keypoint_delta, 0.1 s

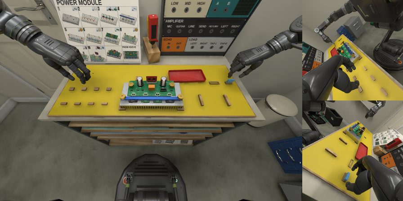R 410 346 364, -1 100 0, -100 -1 -2, 24, tips 15 20 124, 15 74 125, 6 43 74, -10 40 66, -22 39 60. L -267 265 265, 0 100 0, -98 0 17, 34, tips 15 -22 124, 24 -71 125, 7 -71 125, -10 -40 66, -21 -39 60. Base. Head 0 45. Camera 411, 0 84 54, 100 0 0

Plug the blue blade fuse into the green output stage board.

R498499500505501500496501500t499499500i500500500m500500500r500500500l501500500 L500500500496500500505500499t500500500i500500500m500500500r500500500l500500500 B500500500
